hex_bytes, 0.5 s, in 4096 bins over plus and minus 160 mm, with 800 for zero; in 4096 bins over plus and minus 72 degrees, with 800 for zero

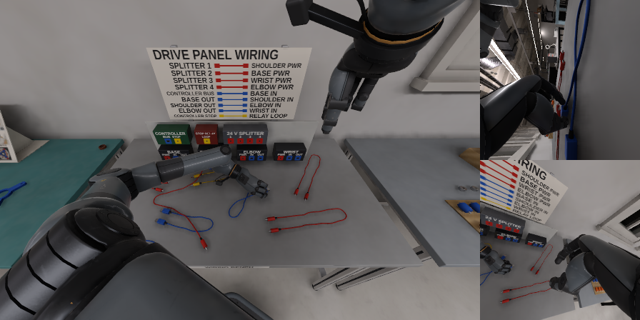R 169 152 268, 0 100 0, 49 0 87, 16, tips 17 24 124, 26 69 125, 6 44 75, -13 40 67. L 101 581 413, 74 63 21, -45 25 86, 12, tips 15 -27 123, 25 -67 125, 6 -44 75, -13 -40 67. Base. Head 30 44. Camera 597, 0 69 72, 100 0 0

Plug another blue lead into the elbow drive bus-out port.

800800800800800800D4F800800800800800800800800800800800800800800800800800800FDB7FF78D7FE7F68867FB800800800800800800800800800800800
